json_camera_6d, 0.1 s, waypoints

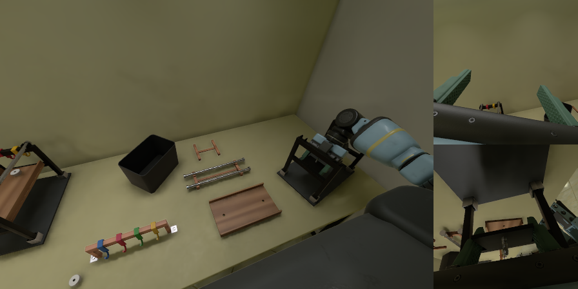R 358 89 658, -48 81 34, 55 58 -60, 70. L -488 -45 73, -23 -63 75, 91 13 39, 110. Base. Head -20 44. Camera 637, 0 -72 -70
{"right": {"position": [0.358, 0.089, 0.658], "rotation": [0.683, 0.106, 0.722, 0.546, 0.583, -0.602], "gripper": 0.070}, "left": {"position": [-0.488, -0.045, 0.073], "rotation": [0.343, -0.768, -0.542, 0.912, 0.133, 0.389], "gripper": 0.110}, "base": [0.000, 0.000, 0.000], "head": [-0.348, 0.769]}

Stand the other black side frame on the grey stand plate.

{"right": {"position": [0.358, 0.094, 0.663], "rotation": [0.684, 0.092, 0.724, 0.553, 0.582, -0.596], "gripper": 0.060}, "left": {"position": [-0.488, -0.045, 0.073], "rotation": [0.342, -0.769, -0.540, 0.912, 0.132, 0.389], "gripper": 0.110}, "base": [0.000, 0.000, -0.001], "head": [-0.338, 0.767]}
